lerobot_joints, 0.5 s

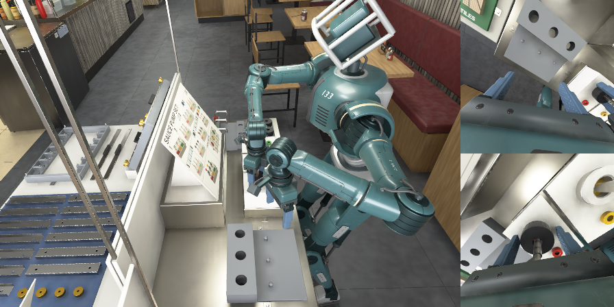R joints 98 -14 -102 77 101 -78 119, 367 161 153, 0 0 -100, -50 -86 0, 73. L joints 110 91 -94 121 -82 104 -129, 323 411 250, 0 1 -100, 35 -94 -1, 90. Torso joints 424. Base. Camera 418 992 913, 4 -79 -61, -100 0 -6
{"right_j1.pos": 98.2, "right_j2.pos": -14.4, "right_j3.pos": -102.0, "right_j4.pos": 76.6, "right_j5.pos": 101.3, "right_j6.pos": -78.4, "right_j7.pos": 119.3, "right_grip.pos": 67, "left_j1.pos": 110.1, "left_j2.pos": 91.3, "left_j3.pos": -93.8, "left_j4.pos": 120.6, "left_j5.pos": -82.2, "left_j6.pos": 104.3, "left_j7.pos": -129.4, "left_grip.pos": 82, "t1.pos": 424.3, "forward.pos": 0.0, "left.pos": 0.0, "turn_left.pos": 0.0}

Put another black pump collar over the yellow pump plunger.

{"right_j1.pos": 103.0, "right_j2.pos": -13.2, "right_j3.pos": -96.4, "right_j4.pos": 76.7, "right_j5.pos": 104.6, "right_j6.pos": -84.0, "right_j7.pos": 119.1, "right_grip.pos": 67, "left_j1.pos": 110.1, "left_j2.pos": 91.3, "left_j3.pos": -93.8, "left_j4.pos": 120.7, "left_j5.pos": -82.2, "left_j6.pos": 104.3, "left_j7.pos": -129.4, "left_grip.pos": 82, "t1.pos": 424.3, "forward.pos": 0.0, "left.pos": 0.0, "turn_left.pos": 0.0}
